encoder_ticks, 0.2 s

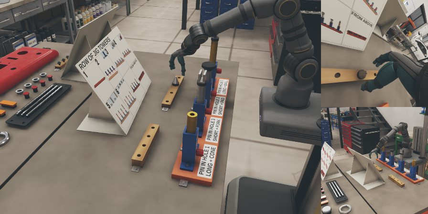R joints -22 20 -13 100 -35 42 72, 549 20 980, 0 0 -100, 78 -63 0, 64, tips 12 1 105, 18 77 106, 4 78 106. Torso joints 531. Base. Camera 308 1136 1521, 23 -81 -54, -96 -27 0
1796,2271,1896,3181,1645,2522,2871,64,12,1,105,18,77,106,4,78,106,531,0,0,2048

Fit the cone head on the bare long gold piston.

1789,2325,1877,3152,1636,2527,2940,65,13,1,105,18,78,106,4,77,105,531,0,0,2048
